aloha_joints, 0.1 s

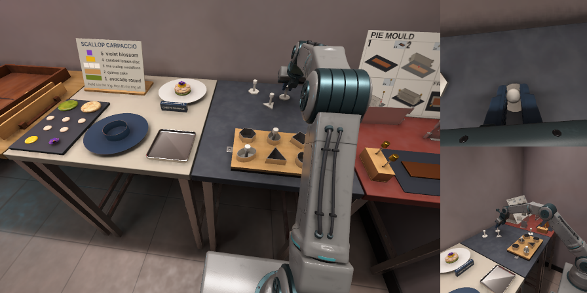R joints 1 40 -5 65 6 42 -6, 800 -40 53, 55 -1 -84, -2 -100 0, 16. Torso joints 354. Base. Camera 3 160 486, 68 8 -72, 12 -99 0
[0.012, 0.693, -0.086, 1.136, 0.111, 0.739, -0.097, 0.15, 0.354, 0.000, 0.000, 0.000]

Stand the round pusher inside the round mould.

[0.012, 0.687, -0.087, 1.123, 0.110, 0.757, -0.096, 0.00, 0.354, 0.000, 0.000, 0.000]
